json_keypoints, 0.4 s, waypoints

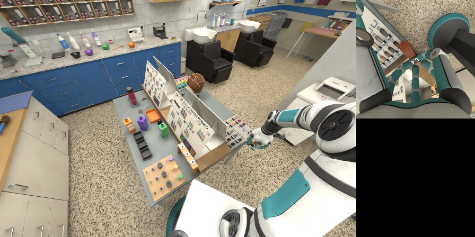R 534 -59 224, -1 0 -100, -77 64 1, 93, tips 0 -119 127, 18 -3 144, 13 19 147, -14 18 146, -17 -3 143. Base. Head 25 50. Camera 15 217 904, 58 27 -77, 42 -91 0
{"arm": {"points": [534.8, -59.3, 344.3, 577.8, -95.4, 224.0, 490.3, -23.2, 224.6], "thumb": [0.0, -118.6, 127.1], "index": [17.5, -3.4, 144.3], "middle": [13.3, 18.6, 146.6], "ring": [-13.7, 18.0, 146.3], "little": [-17.2, -3.2, 143.4]}, "base": [0.0, 0.0, 0.000], "head": [0.437, 0.873]}

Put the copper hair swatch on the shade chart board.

{"arm": {"points": [532.7, -58.2, 345.6, 575.8, -94.3, 225.5, 488.6, -22.3, 225.8], "thumb": [0.0, -118.6, 127.4], "index": [4.1, -1.8, 137.1], "middle": [13.3, 19.2, 146.9], "ring": [-13.5, 17.8, 146.2], "little": [-4.4, -2.0, 136.4]}, "base": [14.5, -6.6, 0.000]}
